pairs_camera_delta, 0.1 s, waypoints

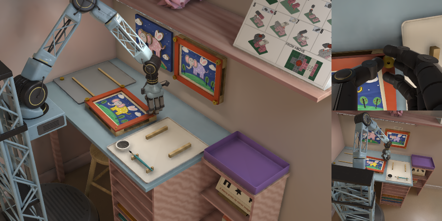R -70 -6 2451, 0 81 58, 47 51 -71, 18, tips 0 -18 174, 30 2 172, 0 24 179, -30 3 172. Base. Camera 1482, 0 -82 -58

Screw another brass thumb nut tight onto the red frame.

position x=+1 y=+2 z=+0 rotation rx=-0.5 ry=+9.7 rz=+7.0 grip=-14 thumb thumb_x=+0 thumb_y=+23 thumb_z=-11 index index_x=+0 index_y=+1 index_z=+0 middle middle_x=+0 middle_y=-25 middle_z=-9 ring ring_x=+0 ring_y=+0 ring_z=+0 | base forward=+0 left=+0 turn_left=+0.0
